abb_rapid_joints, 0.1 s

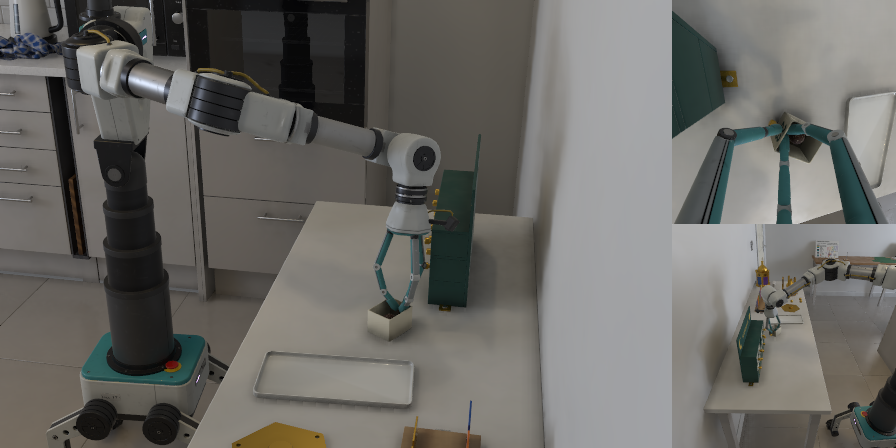R joints 93 40 -113 69 88 -78 157, 683 -426 42, -5 -23 -97, -59 -78 21, 5, tips 0 -10 200, 7 5 200, -7 5 200. Torso joints 355. Base. Camera 695 -1852 879, -9 90 -42, 100 10 0
MoveAbsJ [93.3,39.6,-113.4,69.0,88.1,-78.1,157.3], vmax, fine, tool0;
g_MoveTo 5.3;
Set_thumb [0.0,-9.8,199.9];
Set_index [6.8,4.8,199.8];
Set_middle [-7.5,5.1,199.6];
Set_torso [354.8];
Set_base [0.0,0.0,0.0];

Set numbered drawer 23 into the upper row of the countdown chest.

g_MoveTo 2.2;
Set_thumb [0.0,-9.1,199.3];
Set_index [3.4,2.2,199.6];
Set_middle [-7.1,4.5,199.0];
Set_base [0.1,0.0,0.0];
